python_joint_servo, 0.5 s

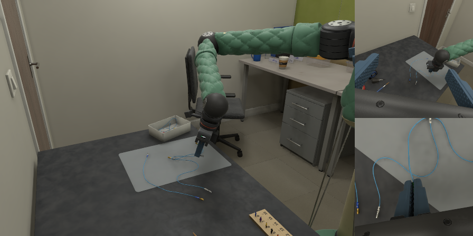R joints 79 69 -99 124 -121 82 110, 634 -398 81, 18 -22 -96, -77 -64 0, 3. L joints 49 35 -22 141 -111 71 16, 583 55 513, 48 -83 -29, -87 -49 -6, 110. Torso joints 713. Camera 1203 325 637, -50 -76 -41, -83 56 -2
right.servo_j([1.375, 1.206, -1.721, 2.161, -2.109, 1.431, 1.925])
right.gripper.move(0.003)
left.servo_j([0.849, 0.618, -0.380, 2.463, -1.943, 1.247, 0.273])
left.gripper.move(0.110)
torso.move(0.713)

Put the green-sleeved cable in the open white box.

right.servo_j([1.471, 1.377, -1.646, 2.303, -2.017, 1.531, 1.764])
right.gripper.move(0.005)
left.servo_j([0.850, 0.618, -0.380, 2.461, -1.942, 1.247, 0.273])
